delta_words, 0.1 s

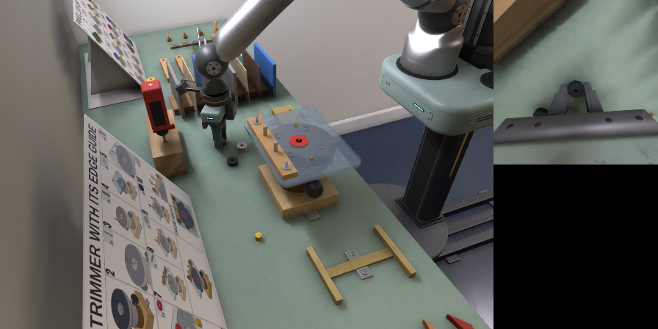R -98 625 816, 0 100 0, 22 0 98, 27. Base. Camera 641, -3 66 75, 100 5 0

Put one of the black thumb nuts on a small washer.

R right 1 up 12 near 2 close 27 B500500500
